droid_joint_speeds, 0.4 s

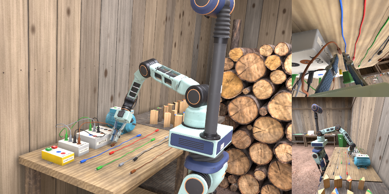R joints 14 70 -19 70 54 75 30, 568 -72 46, -5 63 -77, -100 -9 -1, 19. Torso joints 426. Base. Camera -438 1335 646, 49 -85 -19, -86 -51 6

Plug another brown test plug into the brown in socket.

[0.03, 0.10, 0.03, -0.06, 0.03, -0.04, -0.01, 0.86, 0.000, 0.000, 0.000, 0.000]
